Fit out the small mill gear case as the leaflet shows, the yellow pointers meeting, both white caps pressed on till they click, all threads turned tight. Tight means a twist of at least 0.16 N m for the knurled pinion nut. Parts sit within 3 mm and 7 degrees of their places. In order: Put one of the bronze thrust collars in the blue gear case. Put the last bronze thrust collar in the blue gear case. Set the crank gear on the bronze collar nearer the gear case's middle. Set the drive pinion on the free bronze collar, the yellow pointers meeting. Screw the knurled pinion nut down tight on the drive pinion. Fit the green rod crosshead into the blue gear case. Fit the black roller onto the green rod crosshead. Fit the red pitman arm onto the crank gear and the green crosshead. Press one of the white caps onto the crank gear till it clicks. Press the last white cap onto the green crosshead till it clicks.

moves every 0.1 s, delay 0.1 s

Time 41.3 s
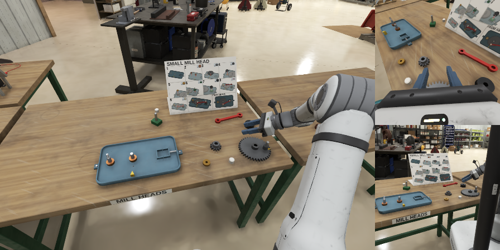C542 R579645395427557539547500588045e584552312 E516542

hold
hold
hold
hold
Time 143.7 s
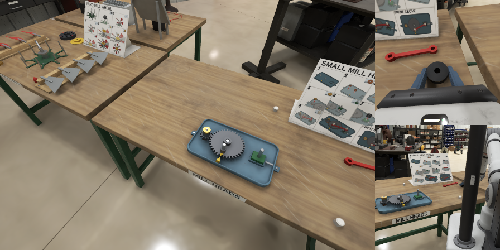C549 R692663305540558571587500450051e617554240 E565549

R466470511496502506500
R456473514495503507500
R450477514495504507500
R447479514494504507500
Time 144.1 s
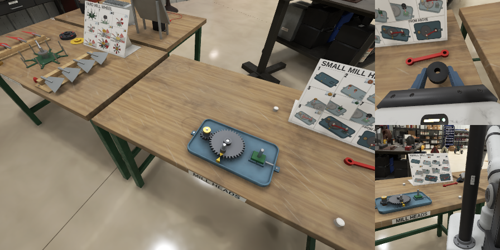C549 R679651309538564567585504448051e605542241 E565549

R446482513494504507500
R445483512494505506500
R445485512494505504500
R444486511494506503500
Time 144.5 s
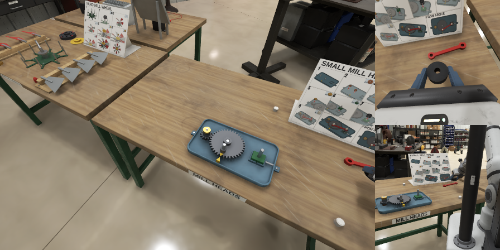C549 R657643315535573559581508442051e588531242 E565549

R453490509495505502500
R469494506497503502500
R482497504499502501500
R487498503499502501500
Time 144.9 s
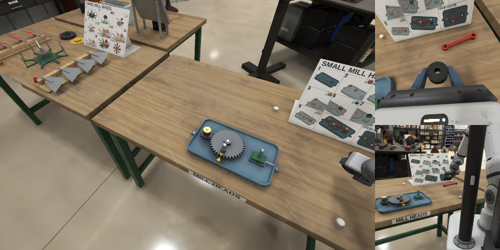C549 R639639319537578551577506436051e576526241 E565549

R485497502
R485497502499501500500
R486497503499502500500
R486497503499502499500
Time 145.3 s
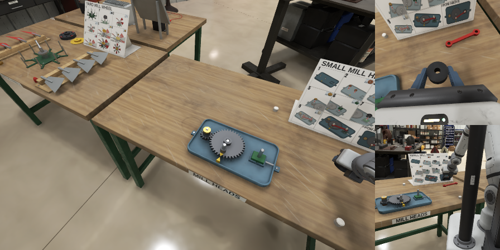C549 R633638321537579549575506434051e572525241 E565549

R476496505499503499500
R460494508499505498500
R447494511499507496500
R443495512500507495500
